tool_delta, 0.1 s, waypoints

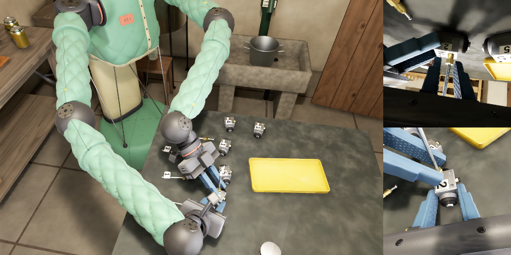R 68 760 424, 41 54 73, 87 0 -49, 32. L 75 727 453, 56 67 -49, 66 0 75, 20. Camera 786, 0 73 69, 100 0 0

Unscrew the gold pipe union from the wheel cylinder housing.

R500501501500500500468 L499502502542500538500
